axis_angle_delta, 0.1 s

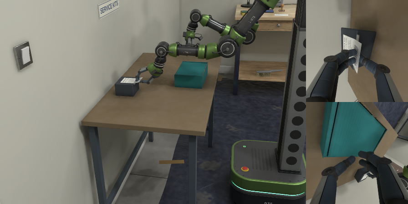R 546 -74 954, 3 61 -79, -44 72 54, 7, tips 0 -12 146, 12 11 146, -12 12 146. L 785 236 882, 82 -2 -57, -57 0 -82, 0, tips 0 6 144, 12 -9 146, -12 -9 146. Base. Camera 269 1985 1596, 22 -88 -43, -97 -22 -4

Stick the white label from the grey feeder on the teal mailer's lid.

right position: 0.0 0.0 0.0; rotation: 0.28 0.19 0.94 0.1; gripper: 0.7; thumb: 0.0 0.0 0.0; index: 0.0 0.0 0.0; middle: 0.0 0.0 0.0
left position: 0.3 0.1 1.7; rotation: 0.01 1.00 0.00 0.2; gripper: 0.0; thumb: 0.0 -0.8 -0.3; index: 0.0 0.7 -0.3; middle: 0.0 0.8 -0.3
